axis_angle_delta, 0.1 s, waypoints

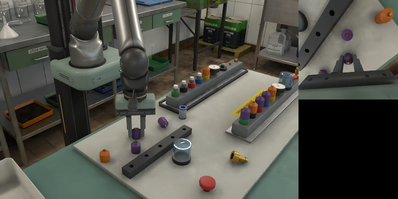R 556 -212 31, 0 0 -100, -69 -72 0, 26. Camera 1079 -722 542, -59 65 -48, 74 68 0

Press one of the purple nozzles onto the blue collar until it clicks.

position: 0.0 0.5 3.6; rotation: -0.07 0.08 -0.99 0.6; gripper: 0.0
